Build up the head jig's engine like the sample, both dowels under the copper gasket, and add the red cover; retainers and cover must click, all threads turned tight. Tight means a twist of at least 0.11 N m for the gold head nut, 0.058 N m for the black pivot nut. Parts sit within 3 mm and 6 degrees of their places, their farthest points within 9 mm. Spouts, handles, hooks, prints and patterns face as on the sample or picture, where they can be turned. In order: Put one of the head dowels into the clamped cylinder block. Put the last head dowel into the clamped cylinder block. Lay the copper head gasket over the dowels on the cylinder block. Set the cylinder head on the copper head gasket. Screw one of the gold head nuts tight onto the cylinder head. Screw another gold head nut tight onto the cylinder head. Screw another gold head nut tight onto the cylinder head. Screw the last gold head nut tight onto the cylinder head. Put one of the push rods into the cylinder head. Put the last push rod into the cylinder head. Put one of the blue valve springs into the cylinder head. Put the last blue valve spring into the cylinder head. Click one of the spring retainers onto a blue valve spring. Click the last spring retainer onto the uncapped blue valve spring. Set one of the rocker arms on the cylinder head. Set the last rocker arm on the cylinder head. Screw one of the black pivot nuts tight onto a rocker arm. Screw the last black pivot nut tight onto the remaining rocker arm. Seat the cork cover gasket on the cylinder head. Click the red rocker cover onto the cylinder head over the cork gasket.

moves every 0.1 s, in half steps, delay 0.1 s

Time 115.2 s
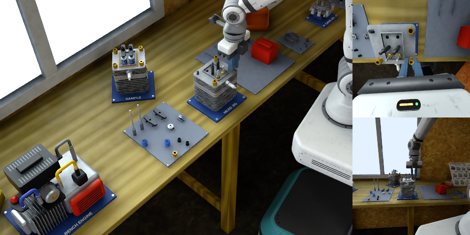C547 R531779551500600500582500558012e606669529

R500500500500616500500
R500500500500616500500
R500500500500618500500
R500500500500618500500
R500500500500618500500
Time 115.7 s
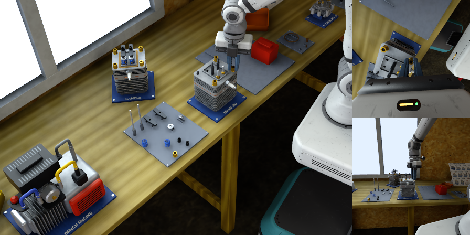C547 R531779551501600500589499455012e606669529

R500500500500618500500
R500500500500618500500
R500500500500610500510
R500500500500570500506
R500500500500526500500
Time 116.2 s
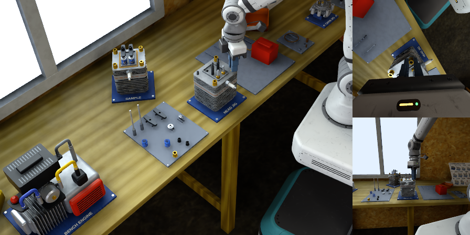C547 R531779551501600500507500400017e606669529

hold
hold
hold
R500498500500492500500
R500498500500454500500
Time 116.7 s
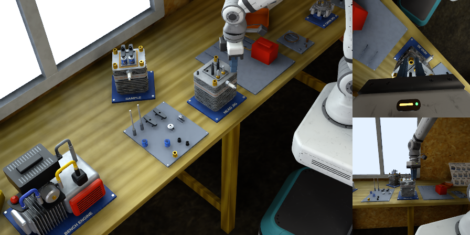C547 R531779551501600500505500400018e606669529

R500500500500412500500
R500500500500390500500
R500500500500386500500
R500500500500388500500
R500500500500388500500
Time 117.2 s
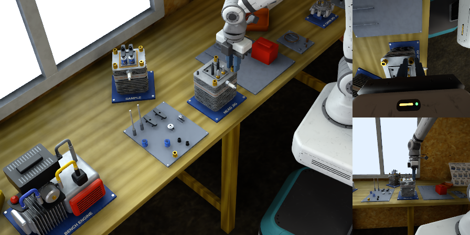C547 R531779551501600500583500445018e606669529

R500500500500386500500
R500500500500386500500
R500498500500388500500
R500498500500388500500
R500500500500388500500
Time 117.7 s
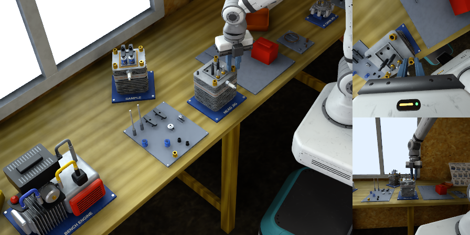C547 R531779551500600500590500544018e606669529

R500500500500386500500
R500500500500386500500
R500500500500388500500
R500500500500388500500
R500500500500386500500
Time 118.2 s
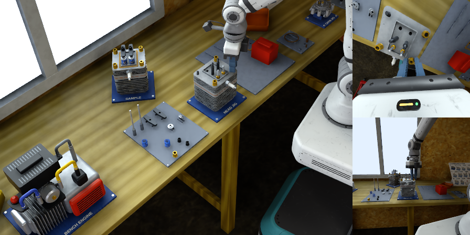C547 R531779551500600500506500600018e606669529

R500500500500386500500
R500500500500388500500
R500500500500388500500
R500498500500394500489
R500498500502434501500
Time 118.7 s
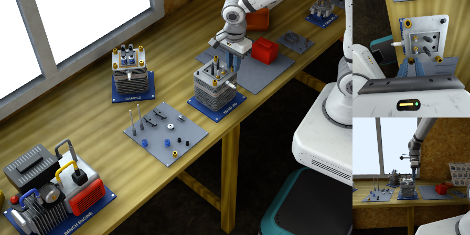C547 R531779551500600499418501557018e606669529

R500500500502476501500
R500500500
hold
hold
R500500500500544500500
R500500500500586500500
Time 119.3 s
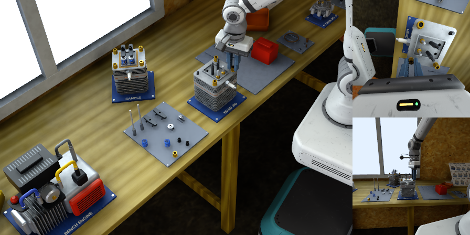C547 R531779551500600500414500551012e606669529

R500500500500604500500
R500500500500604500500
R500500500500604500500
R500500500498606499500
R500500500498606499500
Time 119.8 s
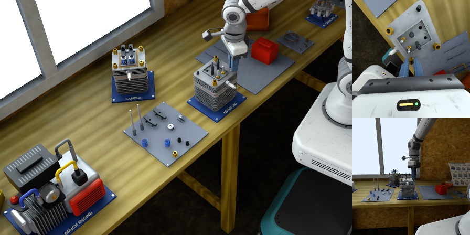C547 R531779551500600500492500600012e606669529

R500500500500606500500
R500500500500606500500
R500500500500606500500
R501500498500604500500
R501500498500604500500
